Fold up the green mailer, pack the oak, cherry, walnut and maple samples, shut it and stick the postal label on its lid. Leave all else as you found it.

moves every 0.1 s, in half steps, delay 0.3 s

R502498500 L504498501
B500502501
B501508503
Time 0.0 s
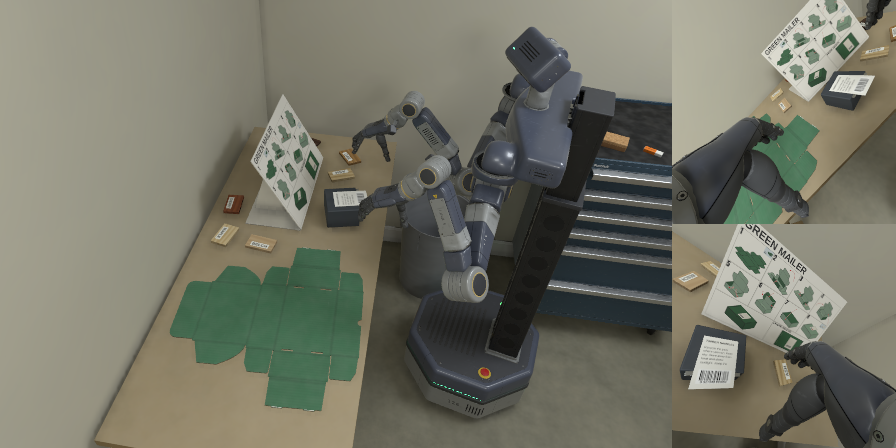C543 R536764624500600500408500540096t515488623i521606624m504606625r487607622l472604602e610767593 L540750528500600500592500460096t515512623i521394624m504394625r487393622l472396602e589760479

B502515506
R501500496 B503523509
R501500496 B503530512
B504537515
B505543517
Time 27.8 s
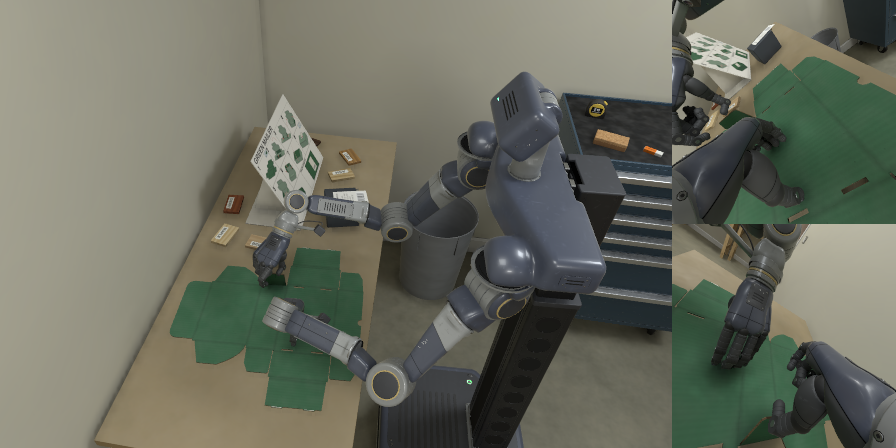C543 R463790507489598484450480416030t516516607i516578608m506543574r490540566l478539559e552767542 L479808477500600501490501401074t515497624i521409625m504409625r488408622l473408608e536759407

R592506548500502498500 Lm499498502
R592510548500504498500
R592514546
R589528540
R584542535
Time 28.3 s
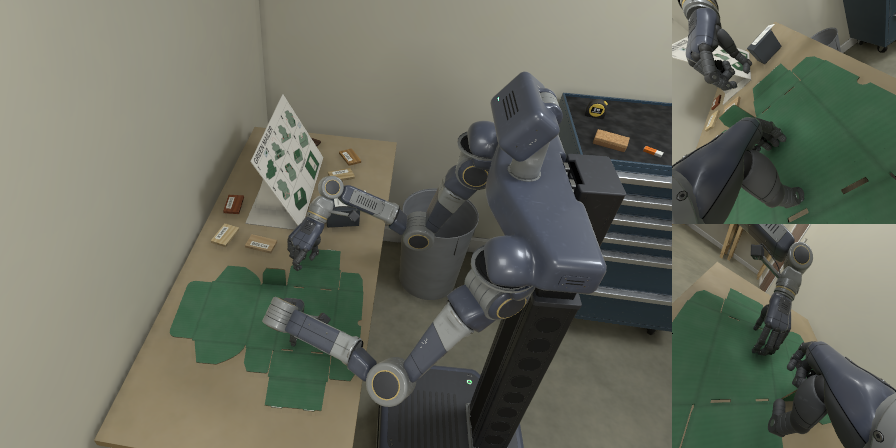C543 R487788520489598484447481417029t516517607i516578608m506543574r490540566l478539559e571777544 L479808477499600501490501401074t515497624i521409625m504409625r488408622l473408608e536759407

R580552529
R571556524 Lt499493501
R542536513
R513512505
hold
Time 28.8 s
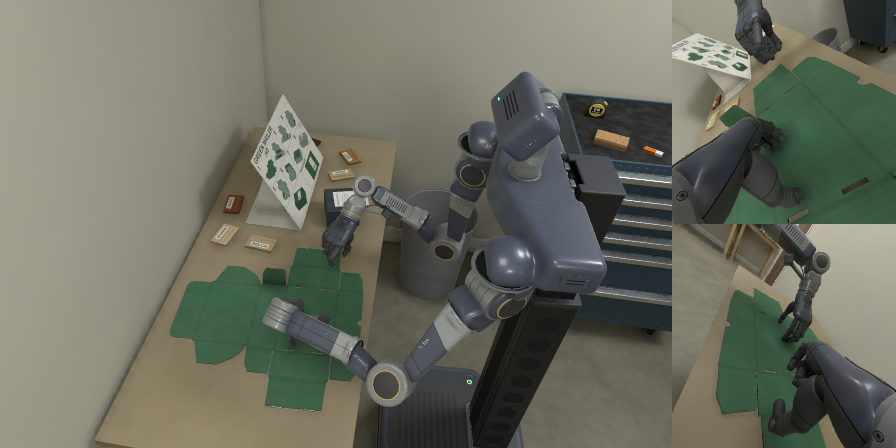C543 R511796530489598484446481418029t516517607i516578608m506543574r490540566l478539559e592782537 L479808477499600501490501401074t515498624i521409625m504409625r488408622l473408608e536759407

hold
hold
Lm500498501
R500502500 Lt500492500
R498502500
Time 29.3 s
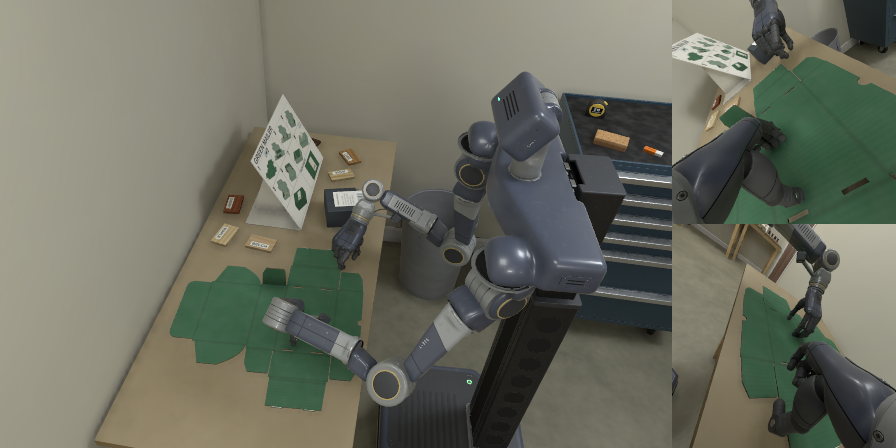C543 R516801532489598484446481418029t516517607i516578608m506543574r490540566l478539559e597783534 L479808477499600501490501401074t515498624i521409625m504409625r488408622l473408608e536759407

hold
Lt500492501
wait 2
R500522496
R499542490
R500550486 Lt499492500
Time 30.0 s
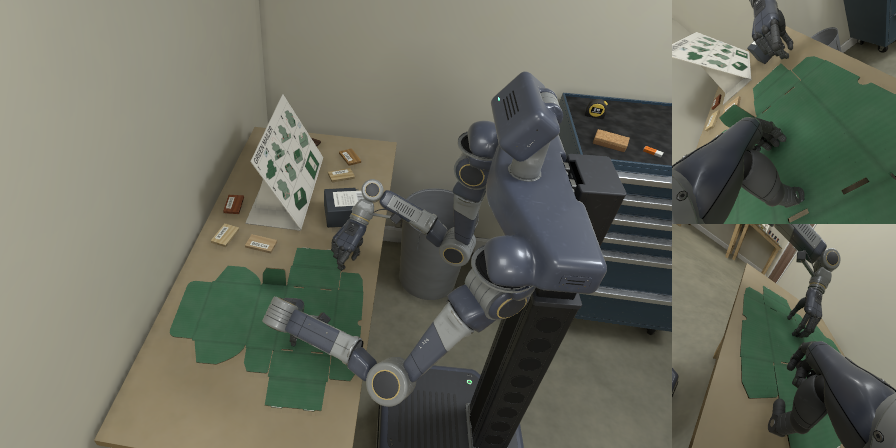C543 R516801532489598484446481418029t516517607i516578608m506543574r490540566l478539559e597783534 L479808477499600501490501400074t515497625i521409625m504409625r488408622l473408608e536758407

R498544486 Lm499498502
R499526488
R499510490
R499504490t500499500
R499504490t501499500
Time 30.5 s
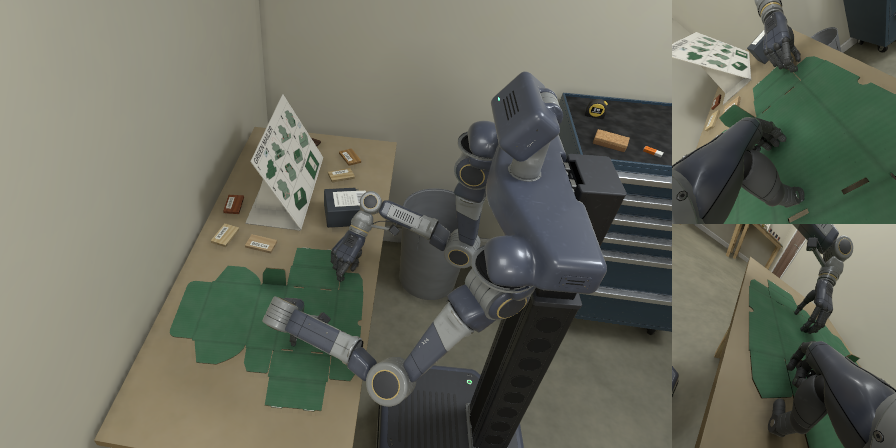C543 R516811529490598484446481418029t516517607i516578608m506543574r490540566l478539559e600783533 L479808477499600501490501401074t515497624i521409625m504409625r488408622l473408608e535758407

R499498490
R501492490 Lm499498501
R501482492
R501472490t503502499
R499466488
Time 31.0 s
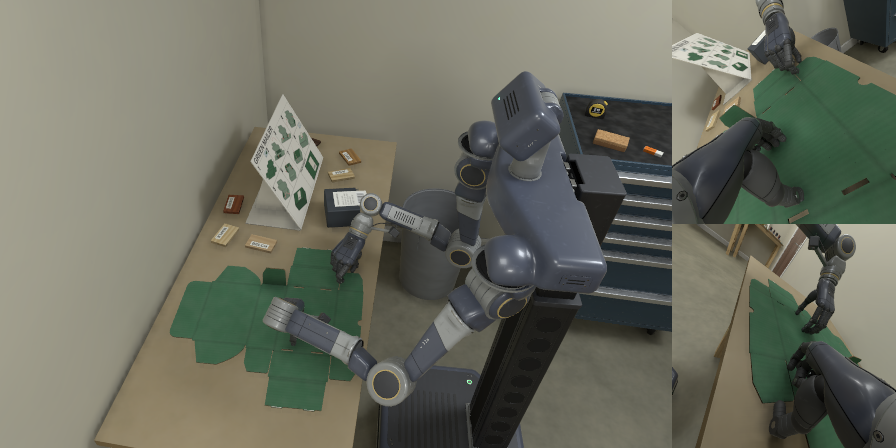C543 R516811527489598485446482418031t514515607i516578608m506543574r490540566l478539559e601782533 L479808477499600501490501401073t515497624i521409625m504410625r488408622l473408608e536759407

R498464484
R500466480t504502499
R500474480t503502499 Lt500492500
R502496498t503502499 Lm499497501
R502518518
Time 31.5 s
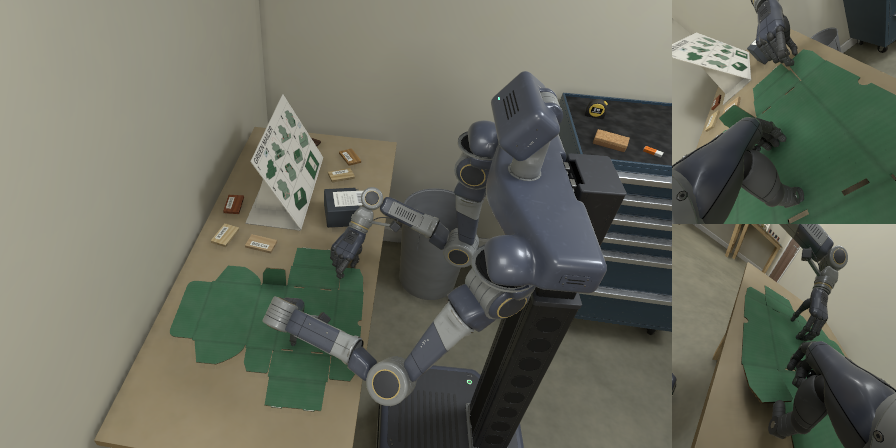C543 R515803526489598485446481418031t515515607i516578608m506543574r490540566l478539559e599783533 L479808478499600501490501401073t515497624i521409625m504410625r488408622l473408608e536758407

R503546528
R503560524 Lm499498502
R499542494t498499501 Lt501494501
R498516468500502502500
R503502470500510500500
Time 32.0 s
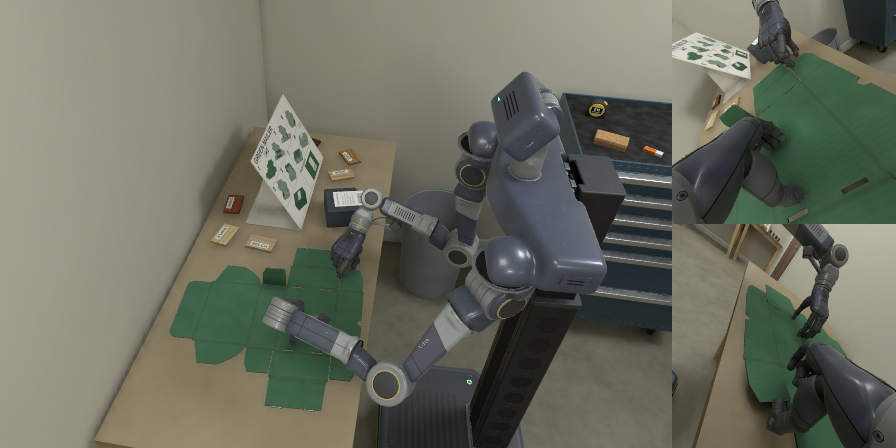C543 R516808528490598484446481418028t518517606i516578608m506543574r490540566l478539559e599783533 L479808477499600501490501401073t515496624i521409625m504408625r488408622l473408608e536758407

R506500485500520500500t499499500
R507500493500522500500
R509500493500522500500
R509498489500524500500
R506500485500526500500t501500500 Lt501494500
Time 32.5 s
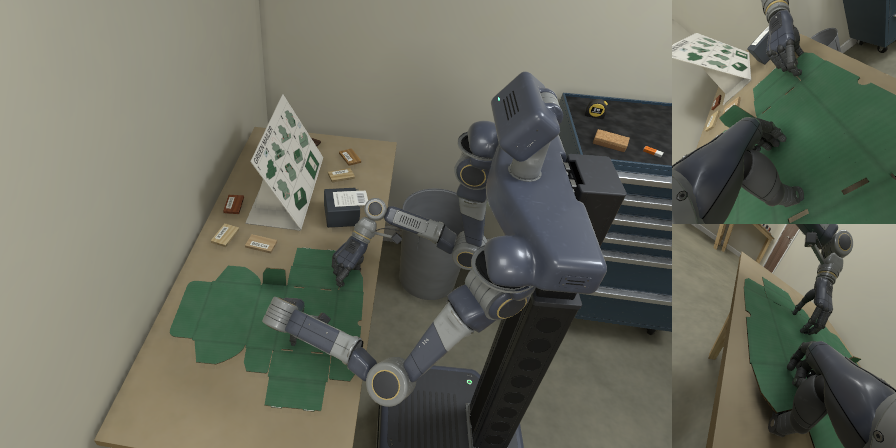C543 R516811524488598485438481424029t515516607i516578608m506543574r490540566l478539559e605782531 L479808477499600501490501401073t515496625i521409625m504409625r488408622l473408608e535758407

R506500481500526500500t502500500
R504500479500526500500 Lm499497501
R501500478500526500500
R499502476500526500500 Lt501495501
R497500476500528502500
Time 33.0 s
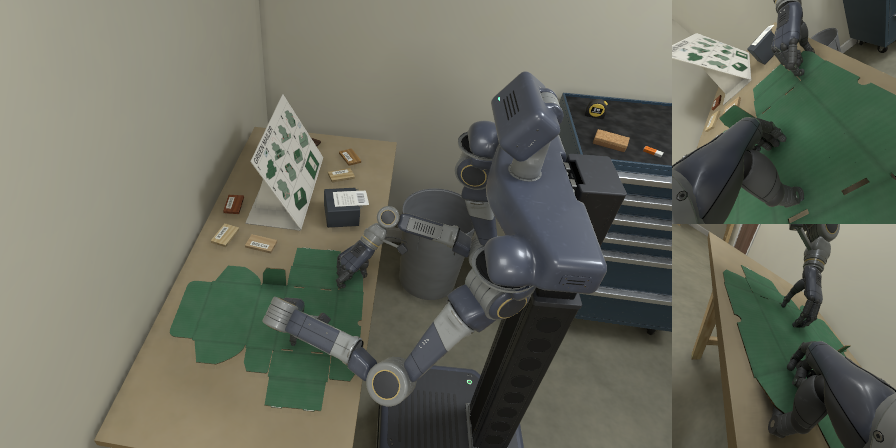C543 R518811520485598488422481440030t516516607i516578608m506543574r490540566l478539559e616780526 L479808477499600501490501401073t515497624i521409625m504409625r488408622l473408608e536758407

R497500474500528502500
R497500472500526500500
R497498472500526500500t502501499
R497498472500526500500t503501499
R497496470500524500500e512490479
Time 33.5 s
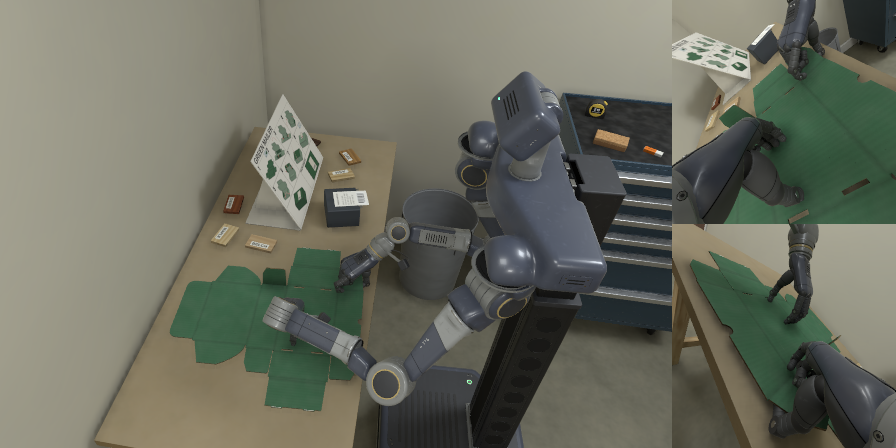C543 R518811514482598493410481462030t515515607i516578608m506543574r490540566l478539559e624777524 L479808478499600501490501401073t515497625i521409625m504410625r488408622l473408608e535758407

R495494476500524500500t503501499 Lm499496501
R494490483500522500500t502501499
R494490485502520500500t501501499 Lt501495500
R492486485502520500500
R484470486500520500500
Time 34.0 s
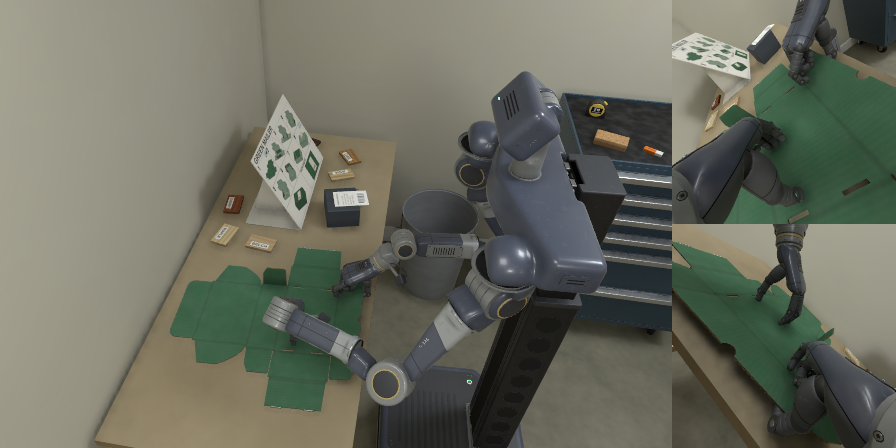C543 R517811507481598496403481483030t517516607i516578608m506543574r490540566l478539559e628774519 L479808477499600501490501401073t515497625i521409625m504409625r488408622l473408608e535758407

R474454487500518500500t500501499
R462448486500512500500
R452454485 Lt502495500m499497502
R454472489t500501499e418534556
R461488492e421526567 Lt502496500
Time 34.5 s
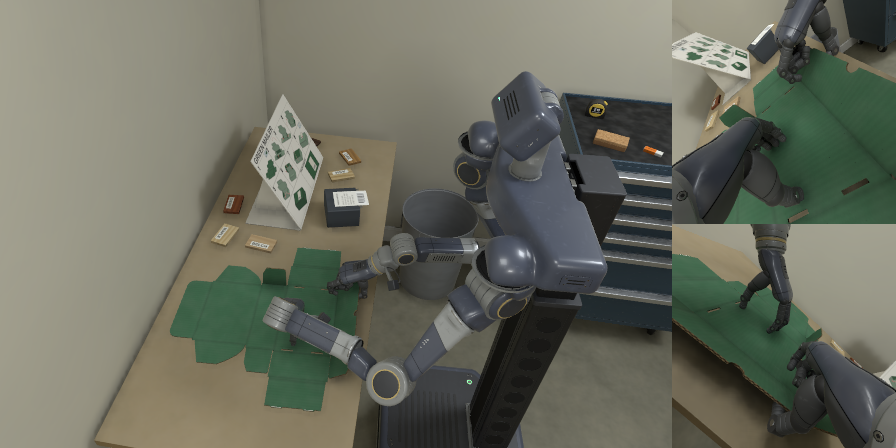C543 R513803503480598500402480500030t517516607i516578608m506543574r490540566l478539559e625775515 L479808477499600501490501401073t515497624i521409625m504409625r488408622l473408608e535758407

R469502493500500496500t500501499e413520604
R465506496502500498500e392506631
R456508499
R448506500 Lt502496501
R454510505
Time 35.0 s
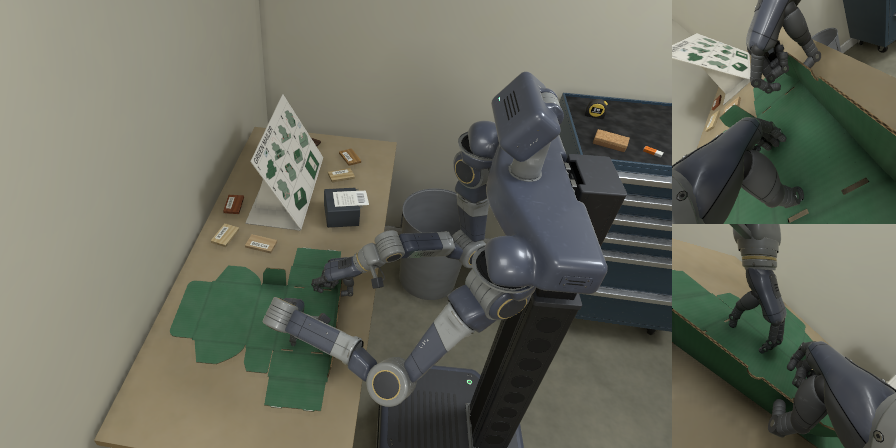C543 R503798500480598500402480501029t516516607i516578608m506543574r490540566l478539559e604782533 L479808477499600501490501401073t515496624i521409625m504409625r488408622l473408608e536758407

R462514506
R470516505t501501499
R478514504 L504522500t502498500
R486510504 Lm501499501
R492506503 Lt501498500
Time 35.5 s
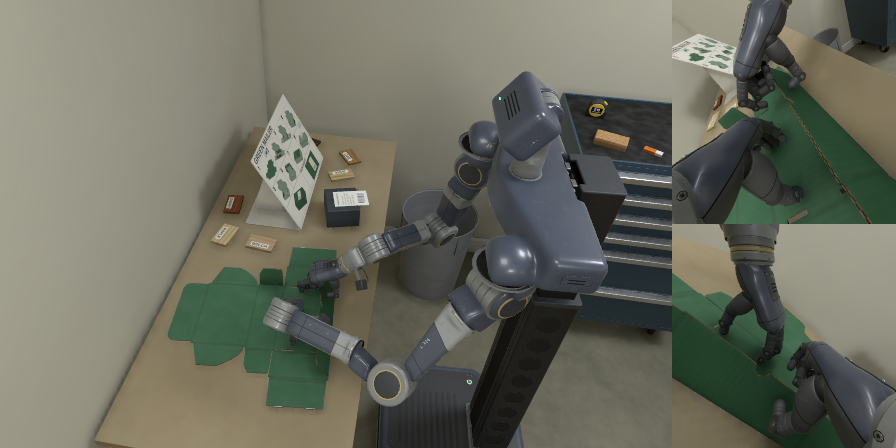C543 R492800500481598501402481501029t516516607i516578608m506543574r490540566l478539559e584780550 L479808478499600501490501400073t515496624i521409625m503408626r488408622l473408608e536759407

hold
hold
R496504504 Lt500499501m501500501
hold
hold
Rt500499500
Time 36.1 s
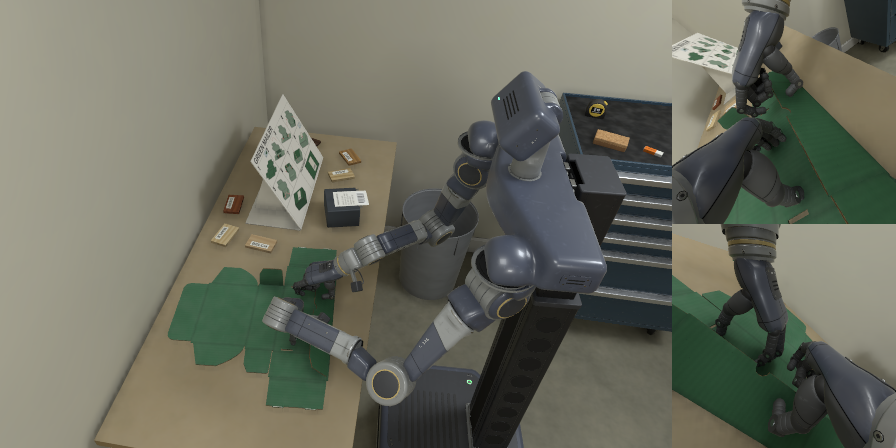C543 R490801500480598500402480501029t516517607i516578608m506543574r490540566l478539559e582779551 L479808478499600501490501400073t516496624i521409625m504408626r488408622l473408608e535758407

Lt500499500
Li500502500m501500500
Lt500495500i500504501m500502500
Lt500491500i500506501m500503500
Lt500493500i500503500
Rt499499500 Lt500494500i500502500
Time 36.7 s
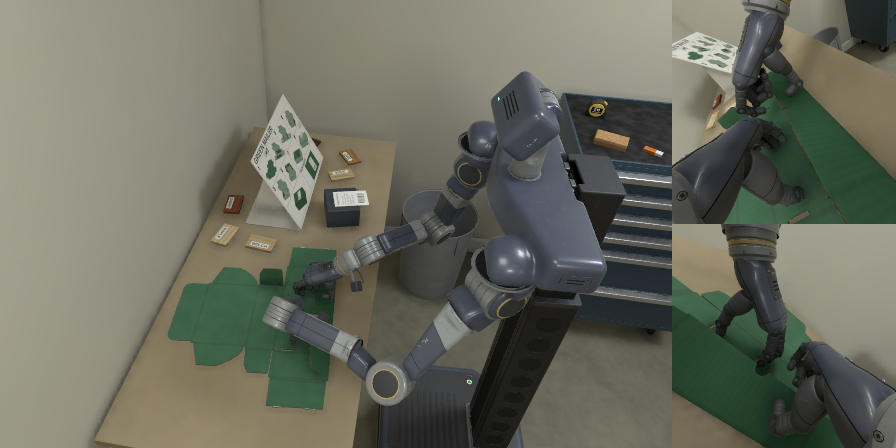C543 R490801500480598500402480501030t516516607i516578608m506543574r490540566l478539559e582779551 L479808478499600501490501400073t516496625i521410625m504408625r488408622l473408608e535758408

Lt500496500
Li500501500m501502500
Lt500497500i501500500
Lt500498500
hold
R508498503 Lt500499500
R528488501t500500499 Li500499500
R546484501e548512478
R553488504e568516462 Lm500501501
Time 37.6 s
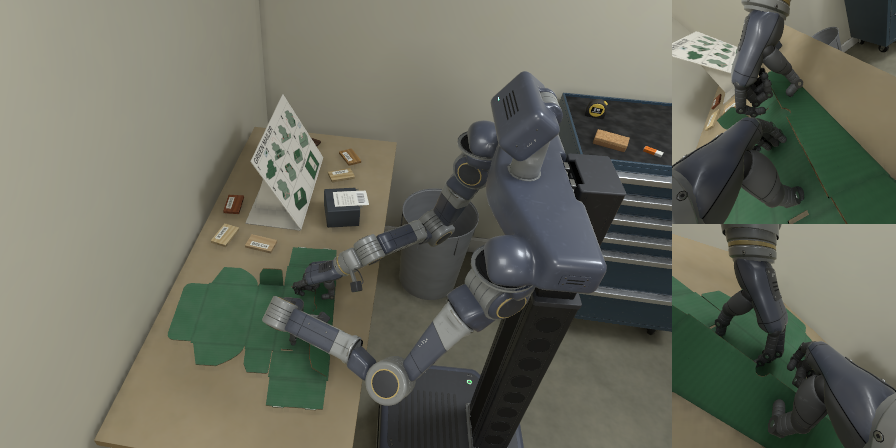C543 R490801500480598500402480501030t516516607i516578608m506543574r490540566l478539559e582779551 L479808478499600501490501400072t515497624i521411625m504408625r488408622l473408608e535758408

R551492504e592514425
R545496507500500500500e613504378
R542500513e612486368 Lt500499501
R534506516t500499500e577480413
R517506510e532488466
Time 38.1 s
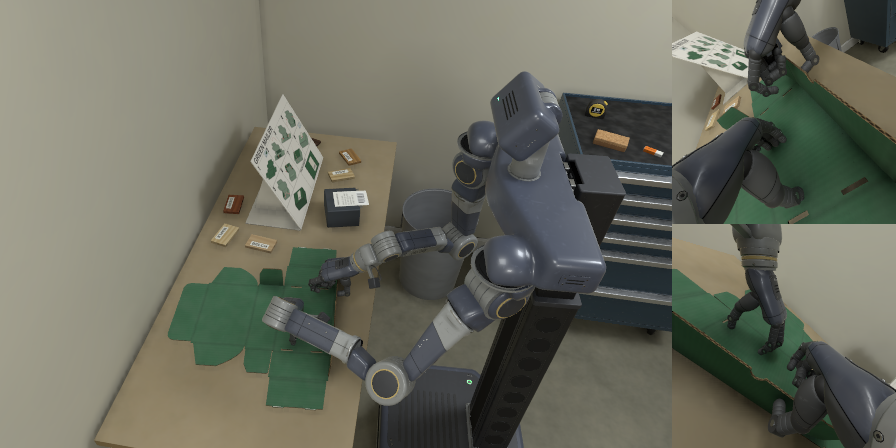C543 R502798500480598500402480501029t516516607i516578608m506543574r490540566l478539559e598782541 L479808478500600501490501400072t515497624i521411625m504408625r488408622l473408608e535758408

Re505496493
hold
hold
R506510532500486498500
R509520563500472498500
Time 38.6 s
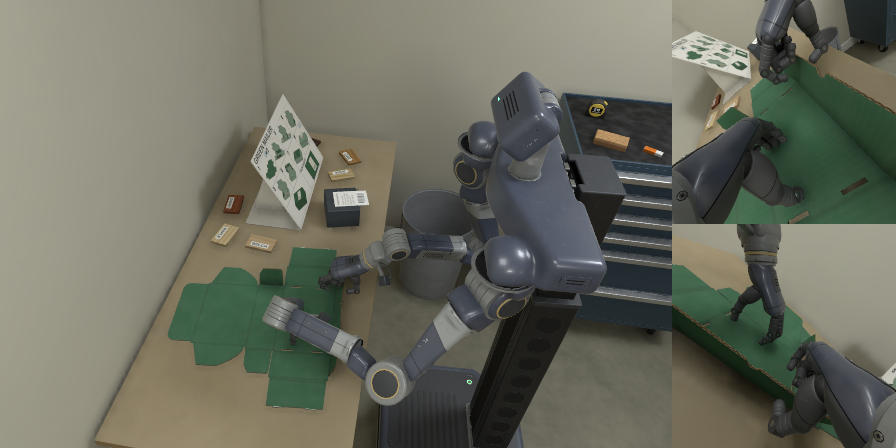C543 R508798503480598500402480501030t516516607i516578608m506543574r490540566l478539559e615780521 L479808478499600500490500400072t515497625i521411625m504409625r488408622l473408608e535758408

R511522577500468500500
R511524579500466500500
R511522577500466500500
R504518572500468500500
R479498547500470500500
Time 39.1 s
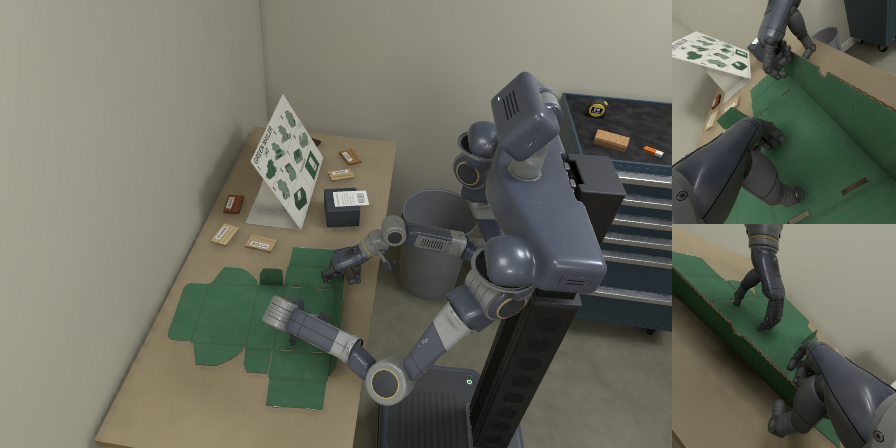C543 R510803516481598497403481482030t516516607i516578608m506543574r490540566l478539559e618778520 L479808478499600500490500400072t515497625i521410625m504409625r488408622l473408608e535758408

R454480519500472500500m500500503
R454476499500474500500m500500501
R466482488500472500500
R474484483500472500500t500501500
R476486483500472500500
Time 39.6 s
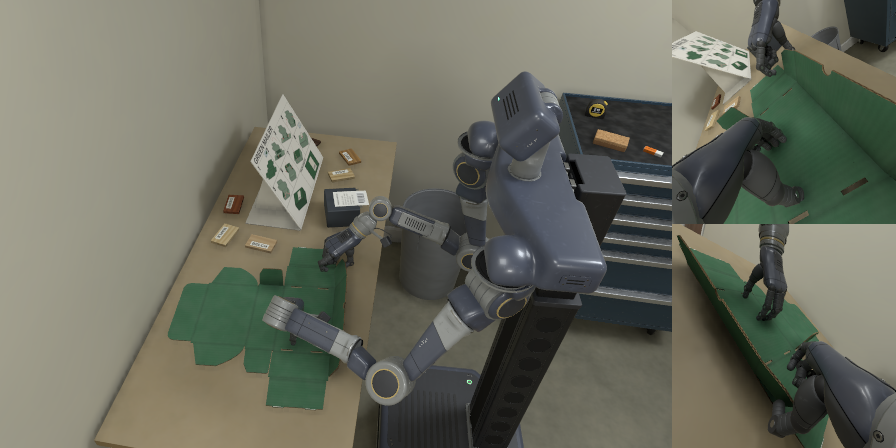C543 R505802528482598492413481455030t516516607i516578608m506543574r490540566l478539559e607782528 L479808478499600500490500400072t515497625i521411625m504409625r488408622l473408608e535758408

R480488480500472500500
R483490476500474500500
R485490474500476500500
R487490473500476500500
R489492471500474500500
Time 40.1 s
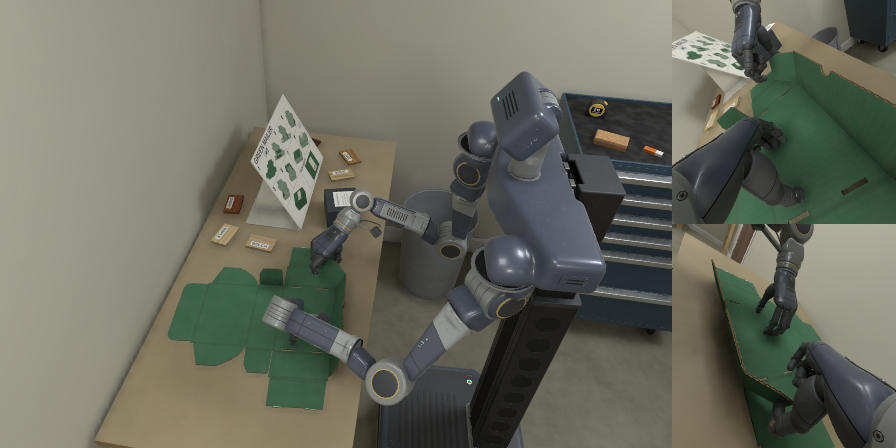C543 R498799523485598487427481434030t516516607i516578608m506543575r490540566l478539559e593782540 L479808478499600500490500400072t515497625i521411625m504409625r488408622l473408608e535758408

R494494468500474500500t500500499
R496496468500476500500
R498496468500476498500
R501498470500478496500
R505500469499480494500e474488517
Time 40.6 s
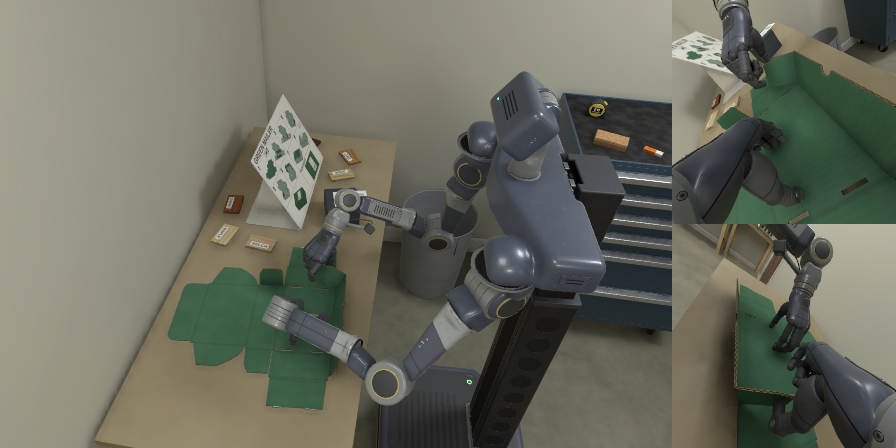C543 R495797516489598485445481419030t516516607i516578608m506543575r490540566l478539559e584780546 L479808478499600500490500400072t515497625i521411625m504409625r488408622l473408608e535758408

R507500469499482492500
R509502469497484490500
R511504469497482488500
R513506472497482488500
R515506474496482486500
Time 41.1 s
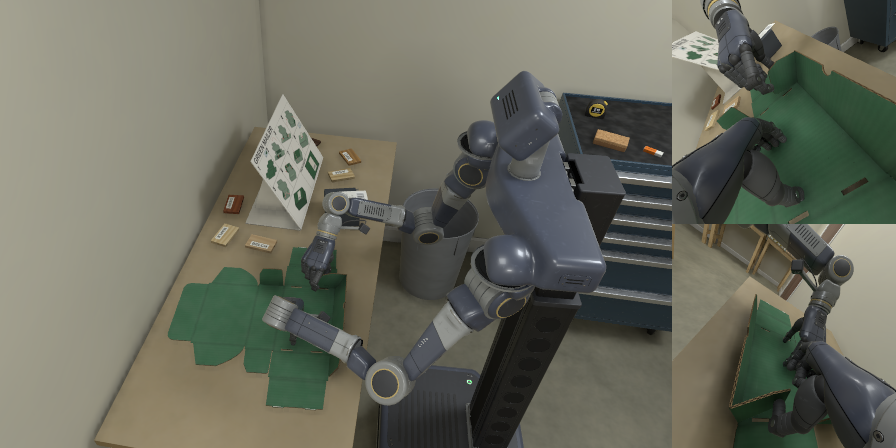C543 R496796507497598482461483409029t516516607i516578608m506543575r490540566l478539559e576777551 L479808478499600500490500400072t515497625i521411625m504409625r488408622l473408608e535758408

R517508472496482486500
R523512471497478492500
R531514470496476496500
R535514476496478498500
R534514482498484500500
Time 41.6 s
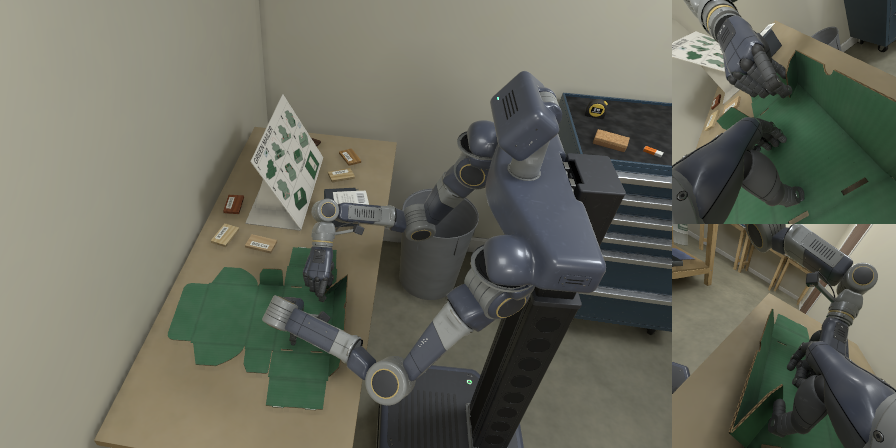C543 R501798499512597480476483404029t516516607i516578608m506543575r490540566l478539559e569775551 L479808478499600500490500400072t515497625i521411625m504409625r488408622l473408608e535758408

R523508491
R510504497t501499500
R502502500500500500500
hold
hold
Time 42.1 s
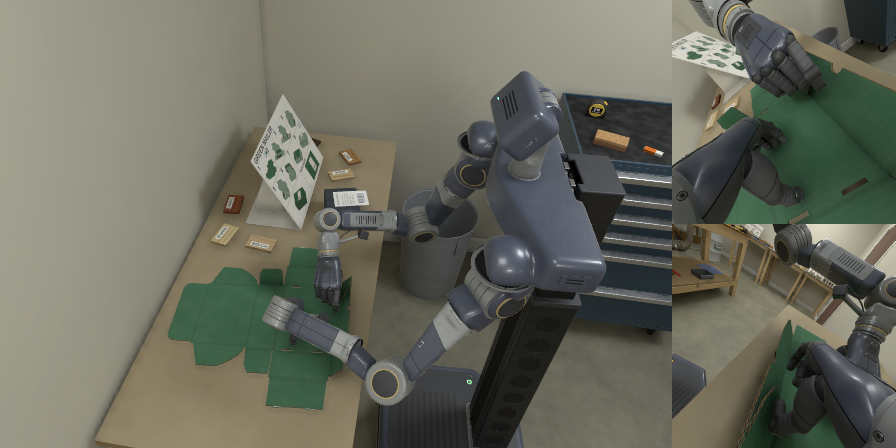C543 R509801495515597480490482402029t516517607i516578608m506543575r490540566l478539559e571776550 L479808478499600500490500400072t515497625i521411625m504409625r488408622l473408608e535758408

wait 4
R498496500
R490472501
R479446506
R473436513
R472440521500502500500
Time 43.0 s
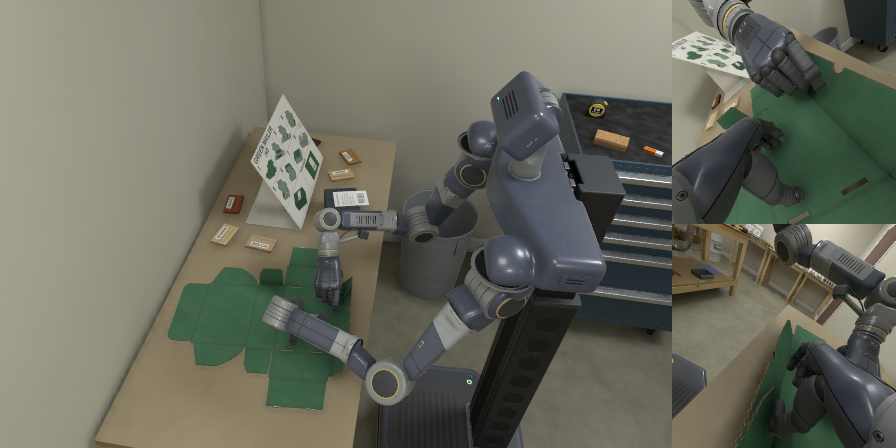C543 R508800495516597480490482402030t516516607i516578608m506543575r490540566l478539559e571776550 L479808478499600500490500400072t515497625i521411625m504409625r488408622l473408608e535758408

R471458550500512504500
R471478582503524510500
R473492596503528512500
R473498598503528510500
R473500598503528510500
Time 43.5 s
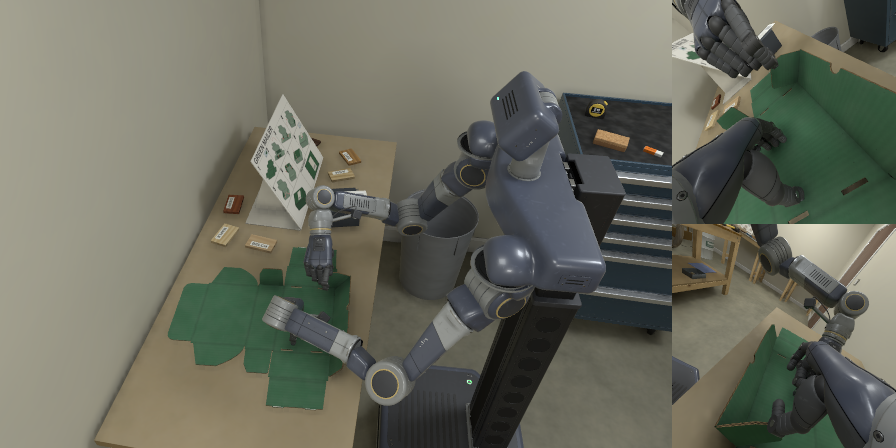C543 R501786504512597480484482403030t517516607i516578608m506543575r490540566l478539559e563771553 L479808478499600500490500400072t515497625i521411625m504409625r488408622l473408608e535758408

R473502598503526512500e519500524
R475508597503526512500
R477516595503526510500t499500500
R480532587503518506500
R481548581
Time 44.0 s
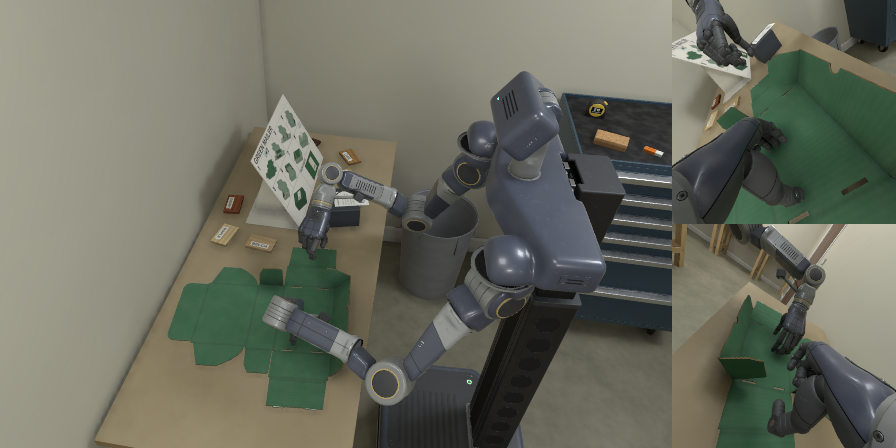C543 R493786531496598481461481410030t517516607i516578608m506543575r490540566l478539559e569773559 L479808478499600500490500400072t515497625i521411625m504409625r488408622l473408608e535758408

R484560574
R487562566
R492540539
hold
hold
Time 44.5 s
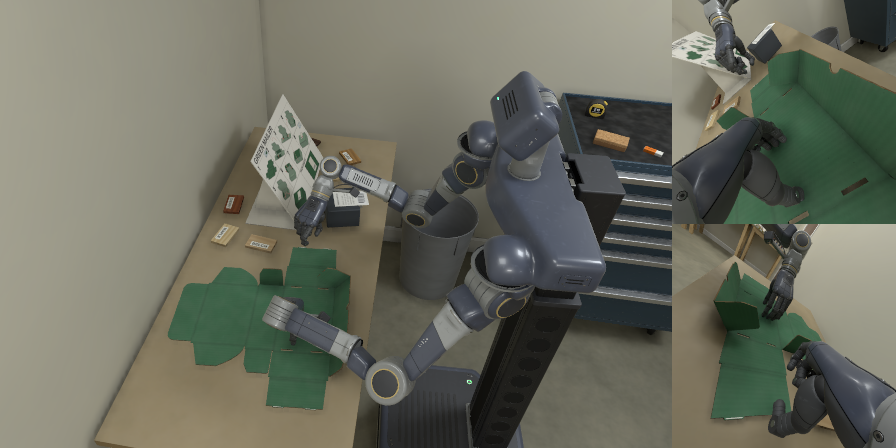C543 R487798554491598483453480414030t516516607i516578608m506543575r490540566l478539559e571771563 L479808478499600500490500400072t515497625i521411625m504409625r488408622l473408608e535758408

hold
R502500498
hold
hold
hold
hold
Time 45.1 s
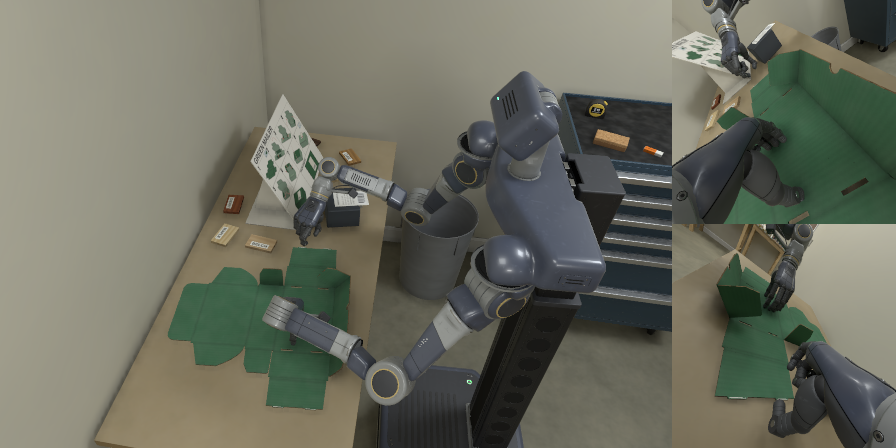C543 R487801557491598483453481414030t516516607i516578608m506543575r490540566l478539559e570771565 L479808478499600500490500400072t515497625i521411625m504409625r488408622l473408608e535758408

R501520492
R500540486
R500548486
R501544488
R501528488
R499508488
R500504486
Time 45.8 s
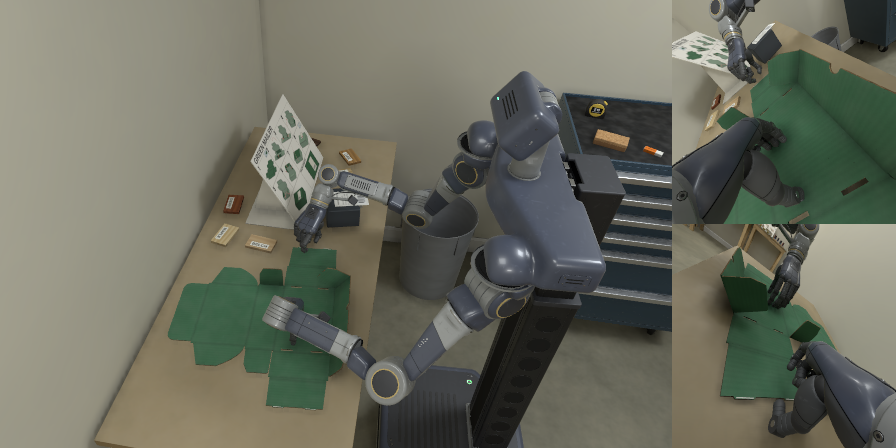C543 R487808555491598483453481414030t516516607i516578608m506543575r490540566l478539559e571772563 L479808478499600500490500400072t515497625i521411625m504409625r488408622l473408608e535758408

R500502486500500500500t501500500
R499498490
R499492492t502501500
R501480490
R501470488t502502499
